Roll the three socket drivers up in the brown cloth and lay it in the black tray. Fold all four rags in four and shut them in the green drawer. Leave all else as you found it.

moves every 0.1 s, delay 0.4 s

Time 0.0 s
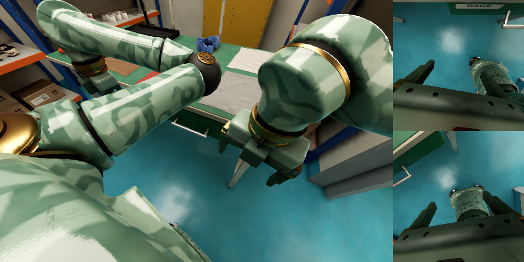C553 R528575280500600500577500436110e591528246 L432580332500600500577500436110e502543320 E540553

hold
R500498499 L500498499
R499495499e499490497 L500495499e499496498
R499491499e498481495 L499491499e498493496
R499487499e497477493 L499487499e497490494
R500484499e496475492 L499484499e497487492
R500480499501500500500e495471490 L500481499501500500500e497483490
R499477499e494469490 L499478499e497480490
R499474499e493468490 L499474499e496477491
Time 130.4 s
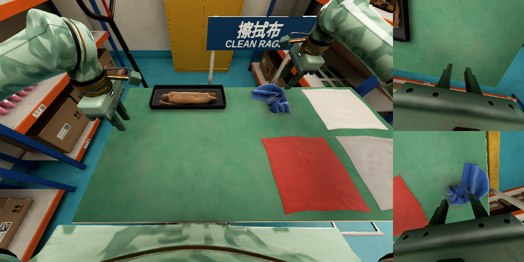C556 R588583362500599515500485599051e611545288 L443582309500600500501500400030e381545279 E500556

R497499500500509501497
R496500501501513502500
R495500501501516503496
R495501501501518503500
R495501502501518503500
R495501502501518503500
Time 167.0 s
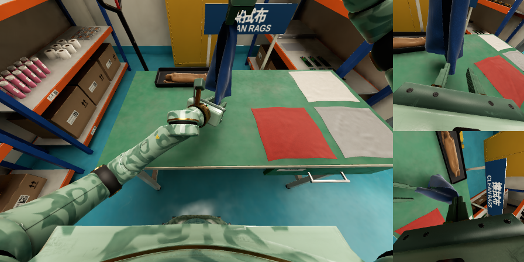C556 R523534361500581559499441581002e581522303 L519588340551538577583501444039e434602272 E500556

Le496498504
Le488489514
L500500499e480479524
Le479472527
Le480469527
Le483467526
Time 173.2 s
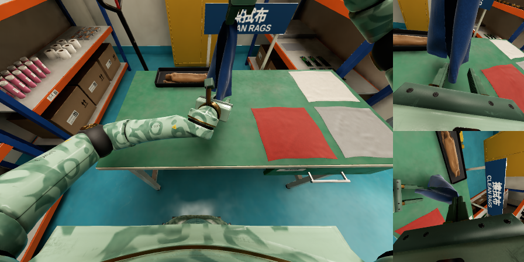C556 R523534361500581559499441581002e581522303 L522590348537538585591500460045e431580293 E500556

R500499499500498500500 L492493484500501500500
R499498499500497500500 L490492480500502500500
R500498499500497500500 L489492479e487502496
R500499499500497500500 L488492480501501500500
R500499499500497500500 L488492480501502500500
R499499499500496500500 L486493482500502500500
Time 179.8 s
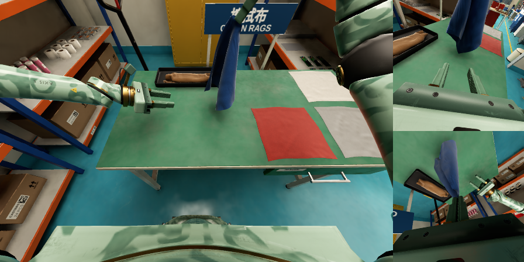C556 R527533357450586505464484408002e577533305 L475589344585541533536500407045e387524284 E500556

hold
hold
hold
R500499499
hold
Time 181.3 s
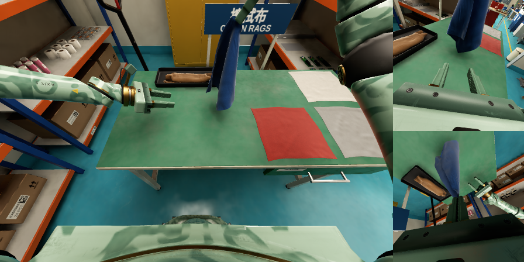C556 R528534357450586504470486406002e578533305 L475589344586541532535500406045e387525284 E500556

L518494499500492499500
L518494499500491499500
L518494499501491500500
L517494500501491500500
L517495502501491499500
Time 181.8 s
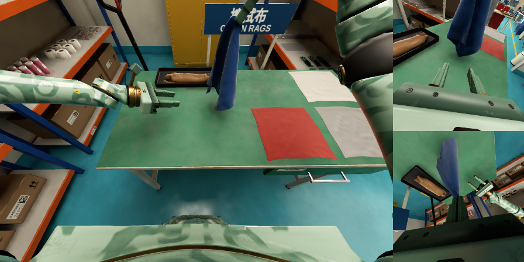C556 R528534357450586504470486406002e578533305 L481587344583540539543500410045e385530284 E500556

L517496502500491499500
L518496503500492499500
L518496504501493499500
L517497506501494499500e517512511
L516498508501494499500
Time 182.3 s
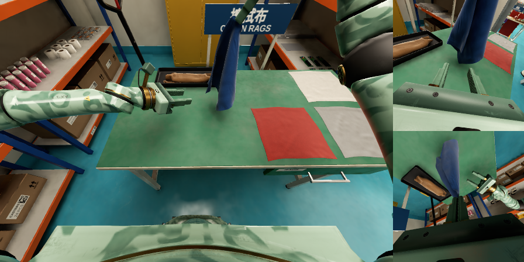C556 R528534357450586504470486406002e578533305 L490585344575540552557500418045e386549284 E500556

L516498509501494500500
L516498509501494500500
L516499510500495500500
L514499510500495500500
L511498509501496500500
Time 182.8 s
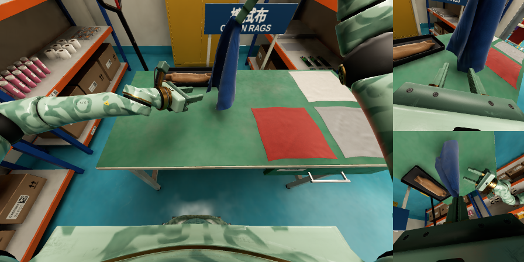C556 R528533357450586504470486406002e578533305 L499583347568538562567500426045e394557289 E500556

L507499506501497500500
hold
L501500500
hold
hold
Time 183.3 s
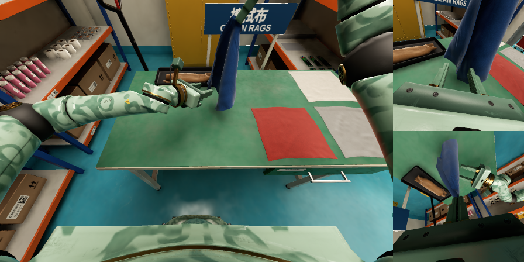C556 R528533357450586504470486406002e578532305 L507582353562538569574500433045e404561294 E500556

hold
hold
hold
hold
hold
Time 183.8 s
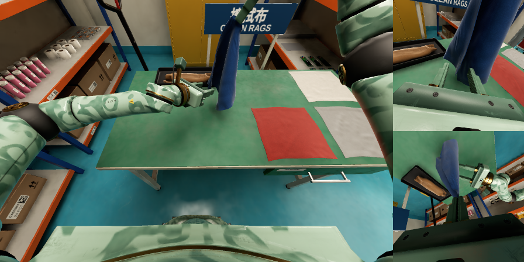C556 R528533357450586504470486406002e578533305 L508583354561538569575501434045e406562294 E500556

hold
L501500502
L503501504500500500497
L505503506
L506504507
L507504508
L507504509
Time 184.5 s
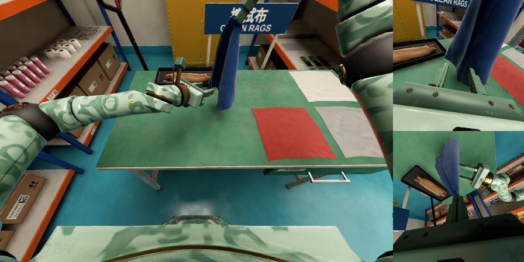C556 R528533357450586504470486406002e578533305 L508583354561538569575501434045e406562294 E500556

L506504509
L506504508
L505503506500500500497
L503502504
L502501501
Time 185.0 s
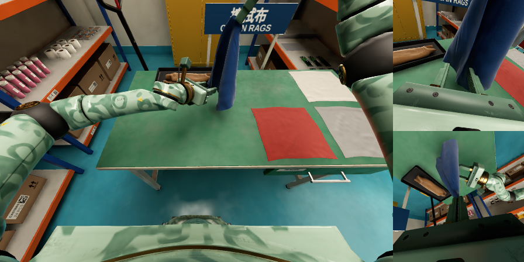C556 R528533357450586504470486406002e578533305 L511585359561538569575501434042e410563296 E500556

L500500500e501498501
Le500497500
hold
hold
hold
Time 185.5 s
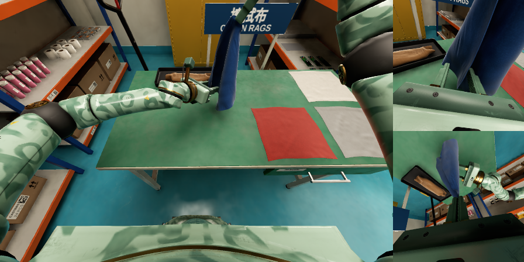C556 R528533357450586504470486406002e578533305 L514587362562538569575500433042e413564297 E500556

hold
hold
L500499499500500500487
hold
hold
hold
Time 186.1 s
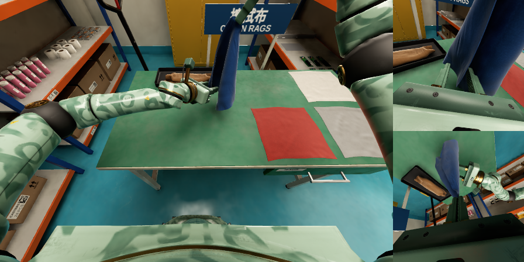C556 R528534357450586504470486406002e578533305 L513587362561538569575500434039e413563297 E500556

L500499499500500500487
hold
hold
L500499500500500500493
L500499500500500500493
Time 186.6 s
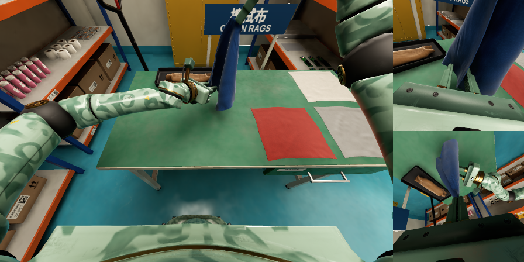C556 R528534357450586504470486406002e578533305 L514587362561538569575500434014e413563297 E500556

L500500499500500500495
L500500499
hold
hold
hold
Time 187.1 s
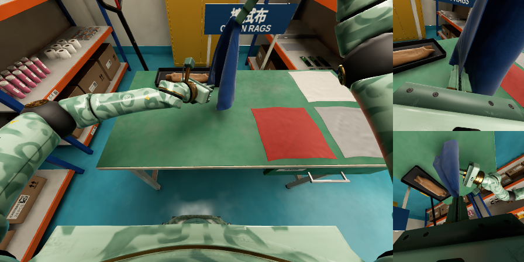C556 R528534357450586504470486406002e578533305 L514587362561538569575500434002e413563297 E500556

hold
hold
hold
hold
hold
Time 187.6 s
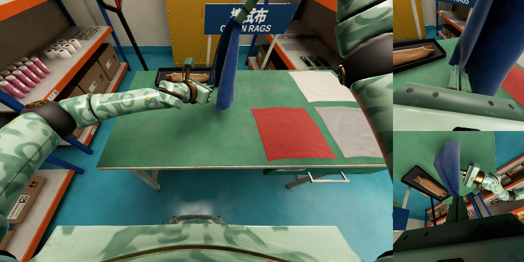C556 R528534357450586504470486406002e578533305 L514587362561538569575500434002e413563297 E500556

hold
hold
hold
hold
hold
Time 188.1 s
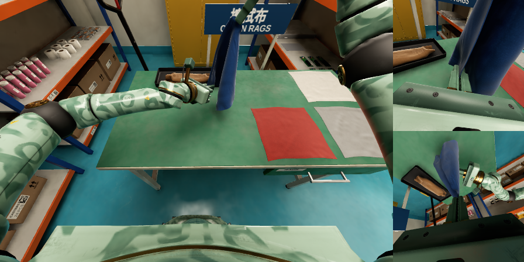C556 R528534357450586504470486406002e578533305 L514587362561538569575500434002e413563297 E500556

hold
hold
hold
hold
hold
hold
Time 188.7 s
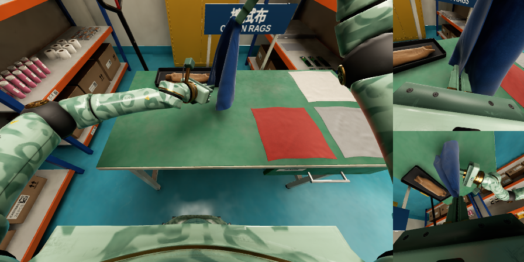C556 R528534357450586504470486406002e578533305 L514587362561538569575500434002e413563297 E500556

R500500498 L496498499500500502500
R500501497 L490496498500501504500
R501502496500500499500 L485494497499503506500
R501502495 L483494496498504507500
R501502495499501500500 L482493495498504508500
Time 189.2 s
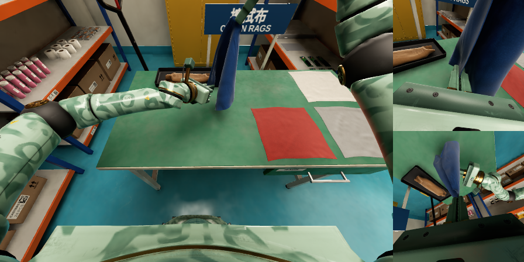C556 R528534357450586504470486406002e578533305 L513587362561538569575500434002e413563297 E500556

R502503494499501500500 L482492494498505509500
R502503493 L483491494498505509500
R502503492500501500500 L485490492498505510500
R502503491 L486489490498505511500e493465499
R502503490 L488488489498505512500e496465499
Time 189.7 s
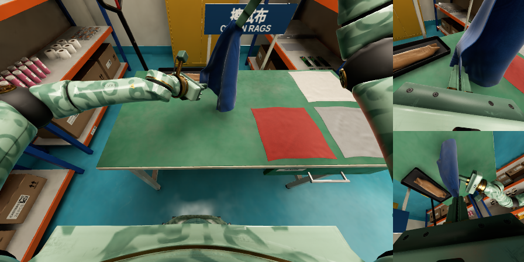C556 R528535355450587504469486406002e580534305 L505584360560547565570508429002e407553297 E500556

R502503490500501501500 L489488489499504512500e498467498
R502503490 L491488488499504512500e501471498
R503503489 L491487487499504512500
R503502488500500501500 L492487487499504512500
R503503488 L492487487499503512500
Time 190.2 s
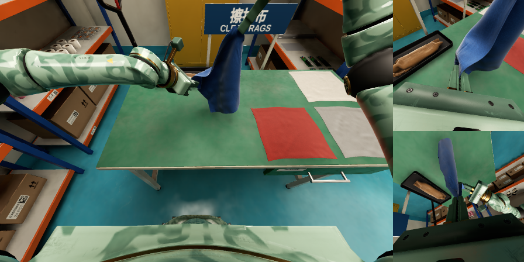C556 R529537350450587504467486407002e584537303 L497578355555561557561518423002e401536296 E500556

R503503488500501501500 L492486487499503512500
R503503488 L492486487499504511500
R503503488 L493486486499504511500
R503503488500500501500 L493486486499503511500
R503502487 L494486486499503511500
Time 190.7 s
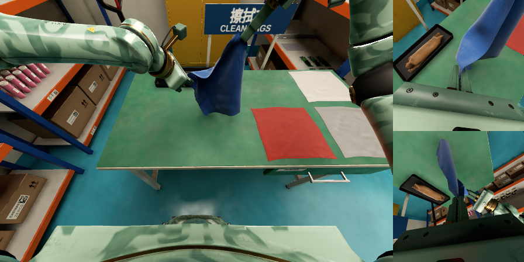C556 R531539345449586505466486407002e590542301 L493572348544573553550528418002e402522295 E500556

R503502486500501501500 L495486486499504511500
R503502487 L494487485498504512500
R503502487500501501500 L495487484496504511500
R503503486500501501500 L496487484494505509500
R503503486500501501500 L496487484494506509500
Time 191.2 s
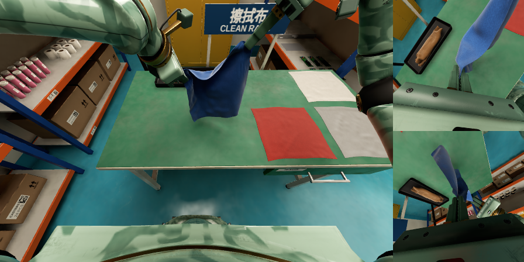C556 R532541338448585506465486407002e595545299 L489564340532582548538536415002e404510292 E500556

R503502486500501501500 L495487484494506509500
R503502485500501501500 L496487483493505509500
R504502485500501501500 L496487483493505509500
R504502485500501501500 L496487483493505509500
R503502484500502501500 L496487483493505509500
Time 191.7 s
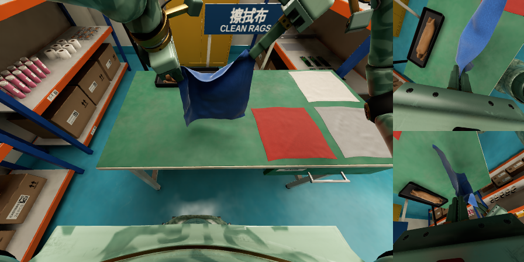C556 R534543331447584508463485408002e600548295 L486557332520590538523534409002e407501289 E500556

R503502484 L497487482493505509500
R503502485500501501500 L497488483494505508500
R502502487500501501500 L498491486495504507500
R502501491 L499493491496503505500
R501500496 L499496495
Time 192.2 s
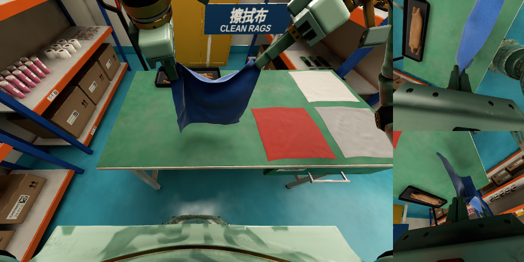C556 R535544323445583510461485409002e606551291 L484550323507597525509524403002e412494286 E500556

hold
hold
hold
hold
hold
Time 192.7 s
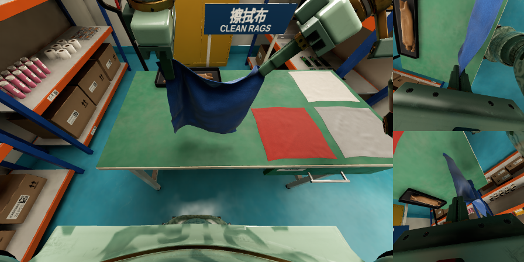C556 R536545318445582511460485410002e609552288 L484546318500598518501518402002e416489285 E500556

hold
hold
hold
hold
hold
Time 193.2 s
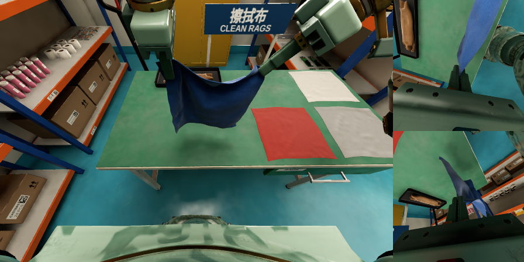C556 R536545318445583511460485410002e609552288 L484547318500598518501518402002e416489285 E500556

hold
hold
hold
hold
hold
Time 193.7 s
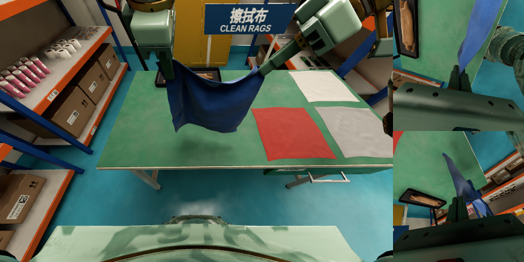C556 R536545318445583511460485410002e609552288 L484547318500598518501518402002e416489285 E500556

hold
hold
hold
hold
hold
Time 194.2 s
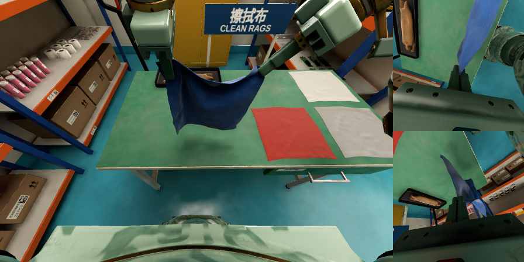C556 R536545318445583511460485410002e609552288 L484547318500598518501518402002e416489285 E500556

hold
hold
hold
hold
hold
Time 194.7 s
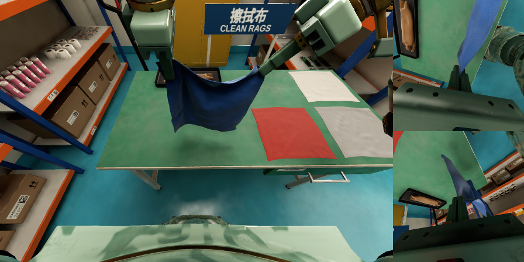C556 R536545318445583511460485410002e609552288 L484547318500598518501518402002e416489285 E500556

hold
R501500493499501500500 L500500493499500500500
R501500486498501500500 L499500486497500500500
R502500478496501500500 L499500479496500500500
R502501474495501500500 L499501475495500500500
R502502473494501500500 L499503473494500500500
